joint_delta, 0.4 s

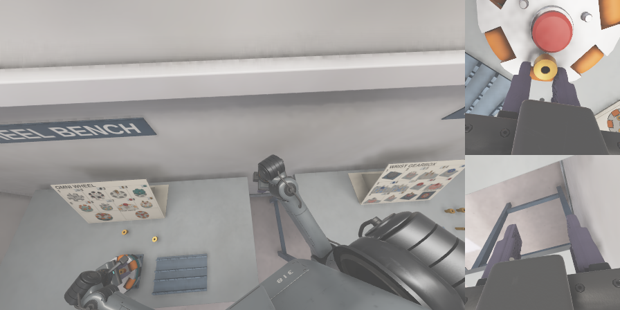R joints -19 1 -4 133 0 -114 -52, 300 -230 1116, -1 0 -100, 83 -56 0, 56. L joints -5 -6 45 98 -15 -90 63, 298 476 963, 1 0 -100, 100 6 1, 28. Torso joints 697. Base. Camera 212 -30 1807, 36 -21 -91, -50 -87 0

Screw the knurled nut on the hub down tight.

R500500500500500500499500 L519515526476497498478500 B500500500
